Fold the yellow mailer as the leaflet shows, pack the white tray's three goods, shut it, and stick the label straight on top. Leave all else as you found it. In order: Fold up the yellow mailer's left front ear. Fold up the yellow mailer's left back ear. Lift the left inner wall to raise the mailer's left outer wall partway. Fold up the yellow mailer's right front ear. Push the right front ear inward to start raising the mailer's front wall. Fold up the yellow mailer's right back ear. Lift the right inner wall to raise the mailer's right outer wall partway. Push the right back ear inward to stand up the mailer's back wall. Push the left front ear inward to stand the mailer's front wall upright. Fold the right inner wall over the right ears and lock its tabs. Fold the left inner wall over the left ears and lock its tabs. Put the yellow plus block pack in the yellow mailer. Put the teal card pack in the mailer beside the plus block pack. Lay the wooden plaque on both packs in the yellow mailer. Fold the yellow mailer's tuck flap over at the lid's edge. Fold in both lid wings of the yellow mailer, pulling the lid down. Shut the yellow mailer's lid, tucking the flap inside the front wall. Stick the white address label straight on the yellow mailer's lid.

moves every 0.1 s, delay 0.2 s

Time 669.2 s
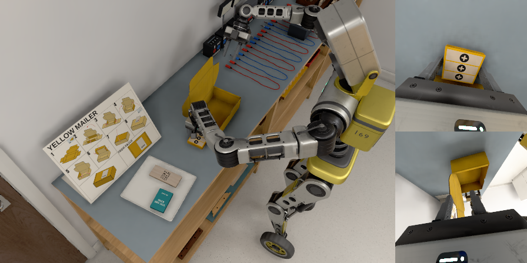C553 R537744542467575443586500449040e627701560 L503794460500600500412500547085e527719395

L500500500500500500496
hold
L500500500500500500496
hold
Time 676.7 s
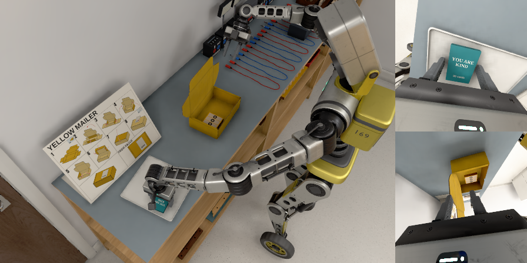C553 R537744542467575443586500449040e627701560 L466793384500600500408500539073e533717369

hold
L500500500500500500496
hold
L500500500500500500496
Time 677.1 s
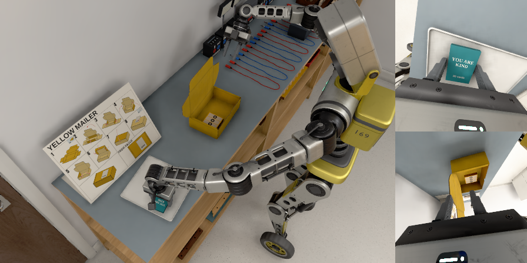C553 R537744542467575443586500449040e627701560 L466793384500600500408500539065e533717369

hold
L500500500500500500496
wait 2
L500497500
L500487500
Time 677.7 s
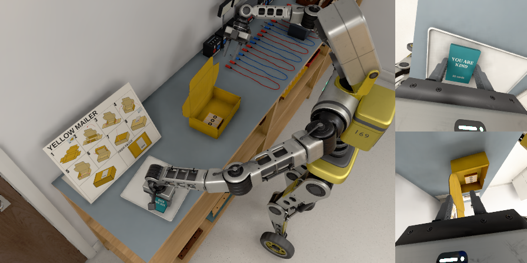C553 R537744542467575443586500449040e627701560 L466793384500600500408500540059e533717369

L500474501e502485491
L501461502
L504454505
L510457517
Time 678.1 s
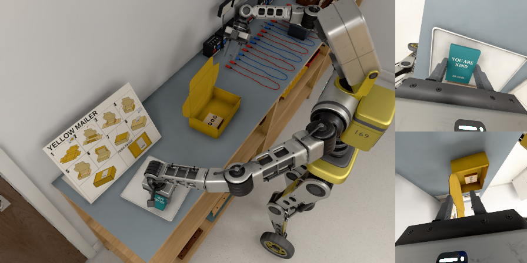C553 R537744542467575443586500449040e627701560 L466787384500600500408500540059e534714367

L516467530500501500500
L521480539
L524491544500501499500
L525498545500502500500e497496504
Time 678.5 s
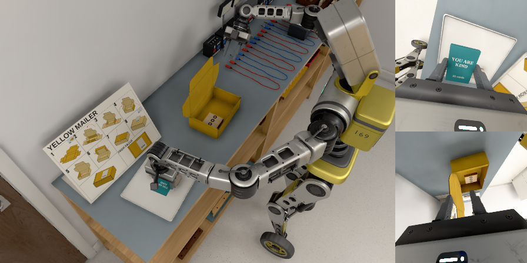C553 R537744542467575443586500449040e627701560 L471768393499600500408499540059e536707362

L525500546500502500500
L525500546
L525500546500502499500
L525500546
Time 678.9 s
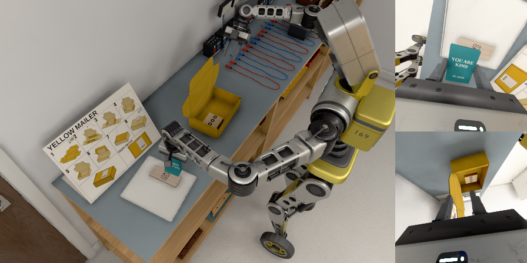C553 R537744542467575443586500449040e627701560 L482767413499600500409499542059e535706363

L525499546
L525499546501502500500e491498522
L525500545
L525500546500501500500
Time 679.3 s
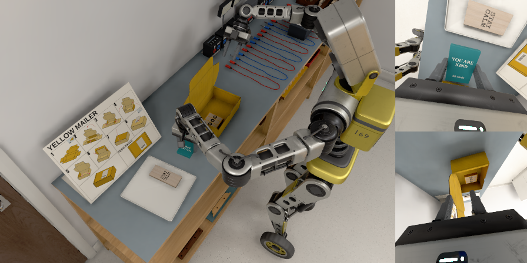C553 R537744542467575443586500449040e627701560 L493767433500600500410500544059e531707371

L525500546500502500500
L524500546
L524500546500501500500
L523500546500501500500e497499538
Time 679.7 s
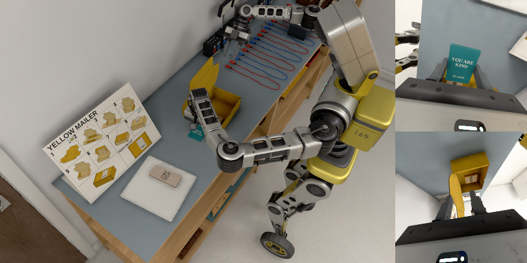C553 R537744542467575443586500449040e627701560 L504767454500600500412500547059e527707383

L523500546500502500500e499498539
L524500546e501499542
L524500547501501500500
L523500547501501500500
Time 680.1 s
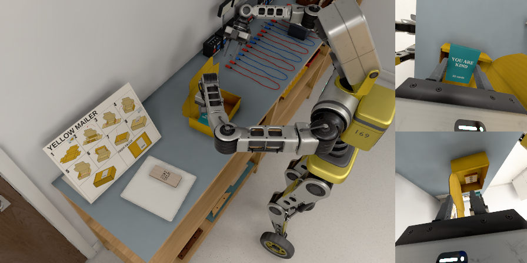C553 R537744542467575443586500449040e627701560 L515767474500600499412500548059e526707401

L524501546500502500500
L524502545
L522505542501501500500
L514513528501501500500e512503526
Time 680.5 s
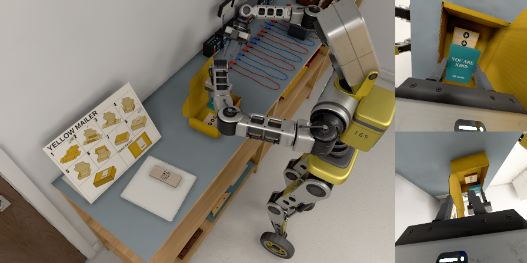C553 R537744542467575443586500449040e627701560 L525768494500600499413500550059e529709420

L506518512e507507514
L501513503e502506502
hold
hold
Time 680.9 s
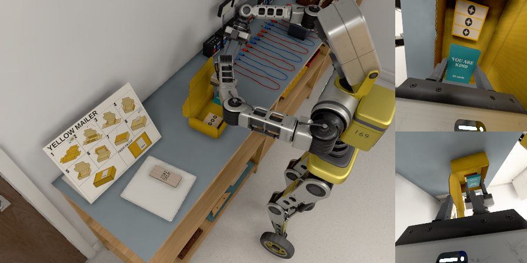C553 R537744542466575443586500449040e627701560 L530772504500600500414500551059e534711433

hold
L500511500
L500524500
L500535499
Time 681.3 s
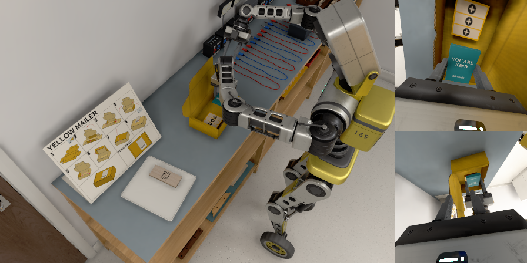C553 R537744542467575443586500449040e627701560 L530774505500600500414500551059e534711433

L500539499
L500533499
L500521500500500500513
L500510500
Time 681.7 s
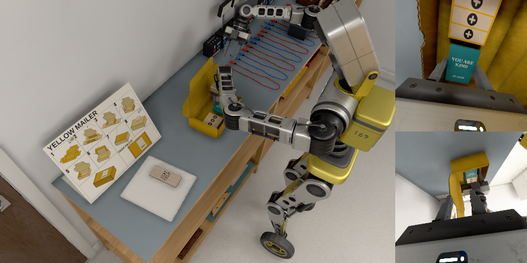C553 R537744542467575443586500449040e627701560 L530787504500600500414500551059e536719434

L500503500
hold
L500497500
L500486500
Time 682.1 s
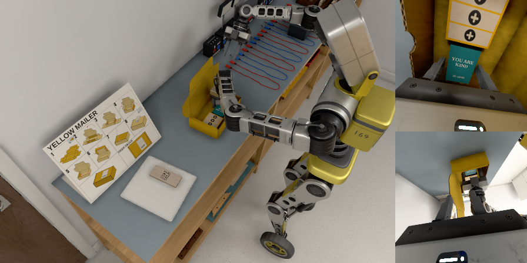C553 R537744542467575443586500449040e627701560 L530793504500600500414500551072e537722434

L500473500e495483497
L499459499500499500500
L498452495500498500500
L491457482500494500500
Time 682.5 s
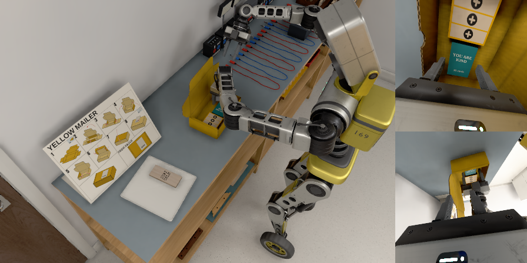C553 R537744542467575443586500449040e627701560 L530785504500600500414500551072e536718434

L484468468500489500500
L478483458500485500500e484488459
L476494454500483499500
L475499452499483499500
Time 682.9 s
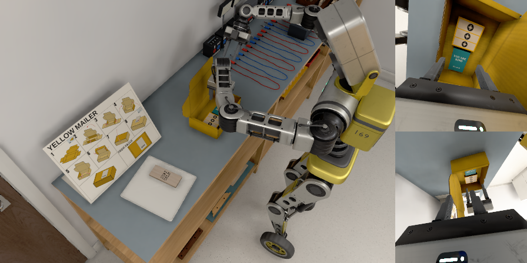C553 R537744542467575443586500449040e627701560 L525768494499600501408499540072e530710425

L475499452499483500500
L475500452500482500500
L475501453500481500500e500497457
L474502456500481500500
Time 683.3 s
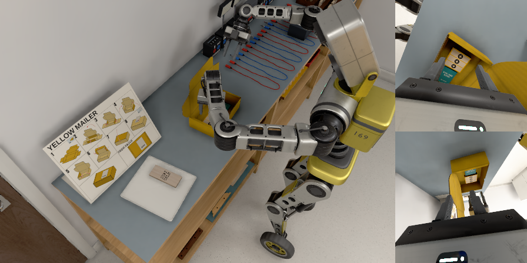C553 R537744542467575443586500449040e627702560 L514767473500600500401500514072e526708405

L474502459499481500496
L475503461499481500500
L475503463500481500500
L475504465500481500500
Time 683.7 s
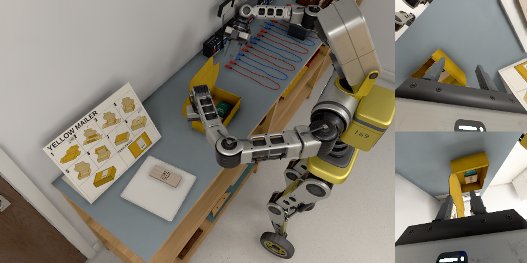C553 R537744542467575443586500449040e627701560 L503768454500600500401500485072e526708388

L476504467500481500500
L476505470500481500500
L476505471500481500500e502498491
L476505472500482500500
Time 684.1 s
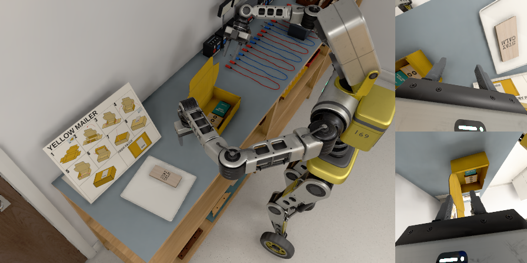C553 R537744542467575443586500449040e627701560 L493769441500600500408500461068e529709378

L476505472500481501500
L477506473499481500500
L476505473500481500500
L477505474500481500500
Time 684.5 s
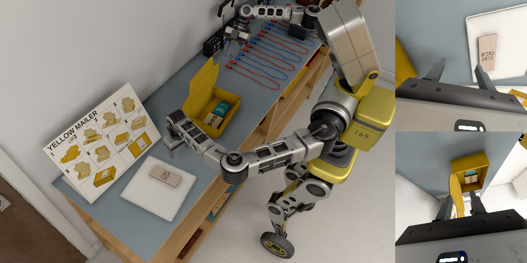C553 R537744542467575443586500449040e627701560 L482772427500600500426500433068e530709374

L477506473500482500500
L480505477500484501500
L483504481499487501500
L490502489499492500500
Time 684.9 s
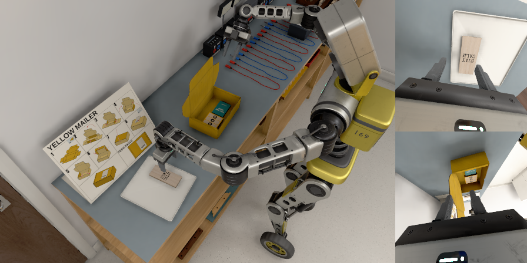C553 R537744542467575443586500449040e627701560 L473774416501600500445501417068e530710374

hold
hold
hold
L500510500
